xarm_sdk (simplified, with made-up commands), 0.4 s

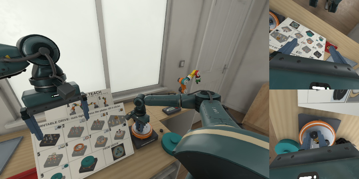R 427 -404 91, 0 0 -100, 100 10 0, 24. L 412 -65 356, 0 0 -100, 0 100 0, 110. Base. Camera 97 -62 574, 68 -62 -40, -67 -74 0
right.set_servo_cartesian([426.7, -404.3, 91.2, 180.0, 0.1, 95.6])
right.set_gripper_position(184)
left.set_servo_cartesian([411.7, -64.6, 356.1, -180.0, 0.0, -179.9])
left.set_gripper_position(850)
base.move(0.0, 0.0, 0.0)

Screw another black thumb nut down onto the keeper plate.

right.set_servo_cartesian([426.7, -404.3, 90.7, 180.0, 0.1, 98.5])
right.set_gripper_position(147)
left.set_servo_cartesian([411.8, -64.7, 355.9, -180.0, 0.0, -179.9])
base.move(-0.1, 0.0, 0.0)
